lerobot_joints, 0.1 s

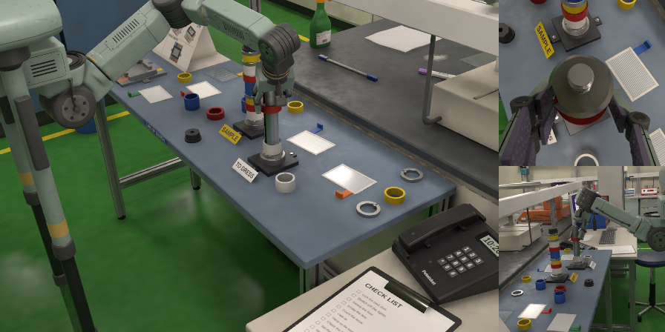R joints -3 121 96 91 77 114 33, 660 -249 188, 24 51 -82, 91 -42 0, 55. Torso joints 613. Base. Camera -83 -1357 843, 44 72 -53, 84 -55 -6
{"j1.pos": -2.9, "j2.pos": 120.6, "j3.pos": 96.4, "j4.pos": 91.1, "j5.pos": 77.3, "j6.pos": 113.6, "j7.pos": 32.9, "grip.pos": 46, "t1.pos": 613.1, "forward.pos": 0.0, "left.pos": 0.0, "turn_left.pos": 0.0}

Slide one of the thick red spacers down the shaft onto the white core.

{"j1.pos": 0.7, "j2.pos": 118.2, "j3.pos": 101.8, "j4.pos": 92.6, "j5.pos": 80.8, "j6.pos": 113.8, "j7.pos": 29.5, "grip.pos": 44, "t1.pos": 613.1, "forward.pos": 0.0, "left.pos": 0.0, "turn_left.pos": 0.0}
